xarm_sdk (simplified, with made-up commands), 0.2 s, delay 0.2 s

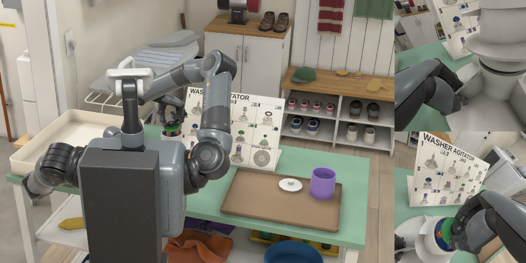R 571 -39 256, 0 0 -100, 55 -84 0, 33, tips 17 22 123, 26 72 124, 6 71 124, -13 40 66. L 597 39 39, -16 -44 -88, -94 34 0, 0, tips 17 -38 123, 24 -54 124, 6 -54 124, -13 -54 120. Base. Camera -1220 -272 1161, 88 7 -46, 8 -100 1
right.set_servo_cartesian([570.8, -39.0, 255.5, -179.8, 0.2, 33.3])
right.set_gripper_position(288)
right.move_thumb(17.1, 22.5, 123.2)
right.move_index(25.8, 71.5, 124.4)
right.move_middle(5.6, 71.5, 124.3)
right.move_ring(-13.1, 40.1, 66.4)
left.set_servo_cartesian([597.2, 38.8, 38.5, -179.7, -27.9, -110.0])
left.set_gripper_position(0)
left.move_thumb(17.2, -38.4, 122.5)
left.move_index(24.1, -54.1, 124.3)
left.move_middle(5.6, -54.3, 123.9)
left.move_ring(-13.3, -54.5, 120.0)
base.move(0.0, 0.0, 0.0)

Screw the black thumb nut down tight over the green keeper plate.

right.set_servo_cartesian([569.4, -40.0, 255.0, -179.6, -0.4, 84.4])
right.move_thumb(17.1, 22.3, 123.2)
right.move_index(25.7, 71.9, 124.4)
right.move_middle(5.6, 71.1, 124.3)
right.move_ring(-13.3, 39.9, 66.4)
left.set_servo_cartesian([597.5, 38.6, 36.5, -180.0, -27.8, -109.9])
left.move_thumb(23.5, -76.4, 100.6)
left.move_index(22.2, -27.8, 109.8)
left.move_middle(5.6, -41.6, 117.2)
left.move_ring(-13.2, -51.2, 118.6)
